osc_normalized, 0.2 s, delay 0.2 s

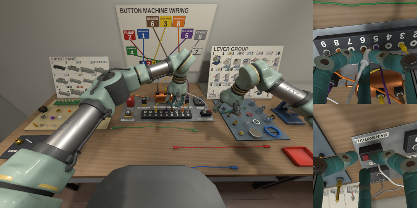R 519 -336 130, 21 5 -98, 65 74 18, 23, tips 0 -20 146, 17 10 146, -17 9 147. L 550 -97 144, 6 4 -100, -42 91 1, 9, tips 0 14 144, 9 -7 144, -10 -7 145. Base. Head 0 42. Camera 110 -3 549, 73 0 -68, 0 -100 0

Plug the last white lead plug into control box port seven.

[-0.121, -0.029, 0.018, -0.109, 0.079, 0.182, 0.67, 0.000, 0.000, 0.000, 0.000, 0.000, 0.000, 0.000, 0.000, 0.000, 0.039, -0.026, -0.032, -0.096, -0.053, 0.084, 1.00, 0.000, 0.000, 0.000, 0.000, 0.000, 0.000, 0.000, 0.000, 0.000, 0.000, 0.000, 0.000, 0.000, 0.000]
